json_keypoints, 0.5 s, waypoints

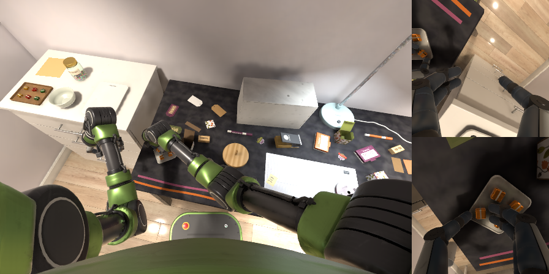R 483 241 25, 0 -1 -100, -46 -89 1, 29, tips 0 -24 145, 12 23 147, -12 23 147. L 427 420 130, 1 0 -100, -31 95 0, 65, tips 0 42 142, 12 -41 142, -12 -41 143. Base. Head 0 62. Camera 98 2 874, 47 0 -88, 0 -100 0
{"right": {"points": [483.0, 242.2, 145.3, 494.0, 263.0, 25.1, 471.6, 219.4, 25.5], "thumb": [0.0, -23.5, 145.2], "index": [11.5, 22.5, 146.5], "middle": [-11.5, 22.5, 146.5]}, "left": {"points": [426.1, 420.3, 249.6, 413.5, 460.5, 129.4, 440.0, 379.4, 129.8], "thumb": [0.0, 41.6, 141.5], "index": [11.5, -40.6, 142.3], "middle": [-11.5, -41.2, 142.9]}, "base": [0.0, 0.0, 0.000], "head": [-0.001, 1.081]}

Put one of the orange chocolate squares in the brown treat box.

{"right": {"points": [482.6, 241.4, 139.2, 491.8, 258.6, 19.1, 473.5, 223.0, 19.2], "thumb": [0.0, -19.7, 145.8], "index": [11.5, 18.0, 146.5], "middle": [-11.5, 18.1, 146.5]}, "left": {"points": [426.0, 420.3, 249.6, 413.4, 460.5, 129.4, 439.9, 379.3, 129.8], "thumb": [0.0, 41.0, 141.9], "index": [11.5, -39.9, 143.1], "middle": [-11.5, -40.5, 142.9]}, "base": [-0.2, 0.1, 0.000]}
